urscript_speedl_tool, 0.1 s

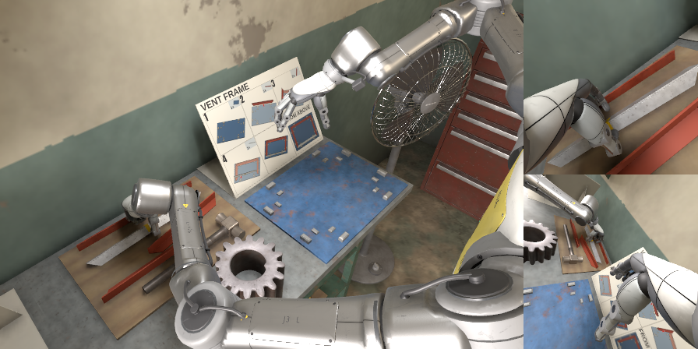R 112 581 816, 0 100 0, -100 0 1, 104, tips 9 -10 133, 25 112 135, 6 113 135, -11 113 131. L -307 811 672, 0 100 0, 71 0 -71, 25, tips 15 -22 123, 17 -80 124, 7 -47 80, -11 -43 71. Base. Camera 834, 0 68 73, 100 0 0

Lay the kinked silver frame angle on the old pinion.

speedl(in_tool([0.000, 0.000, 0.000, 0.00, 0.00, 0.00]), a=5) # right
rq_move(0) # right
set_thumb([0.000, 0.000, 0.000]) # right
set_index([0.000, 0.000, 0.000]) # right
set_middle([0.000, 0.000, 0.000]) # right
set_ring([0.000, 0.000, 0.000]) # right
speedl(in_tool([-0.006, 0.002, 0.039, 0.00, 0.00, 0.00]), a=5) # left
rq_move(192) # left
set_thumb([0.000, 0.000, 0.000]) # left
set_index([0.000, 0.000, 0.000]) # left
set_middle([0.000, 0.000, 0.000]) # left
set_ring([0.000, 0.000, 0.000]) # left
set_base([0.000, 0.000, 0.00])
